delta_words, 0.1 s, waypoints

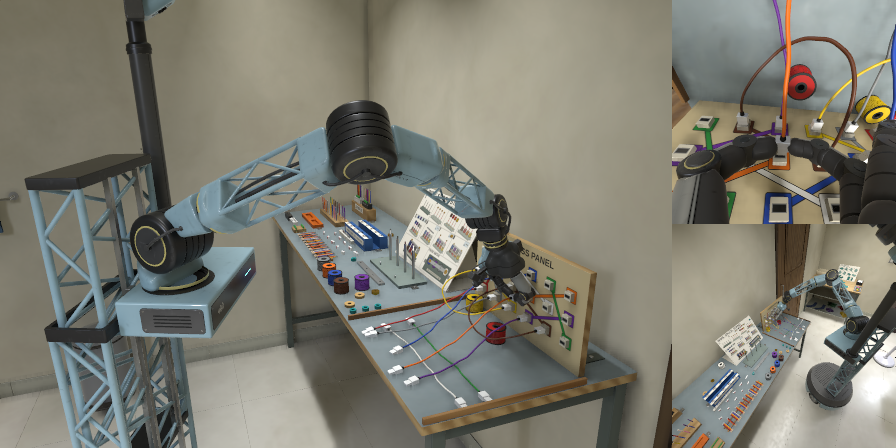R 451 582 1194, 37 91 18, -36 -3 93, 11, tips 0 -20 156, 30 121 160, 0 15 160, -30 126 156. Base. Camera 719, -1 29 96, 100 4 0

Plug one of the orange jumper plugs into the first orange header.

R right 2 down 2 tipright 1 close 11t500511495i500505495m500481489r500501499 B500500500
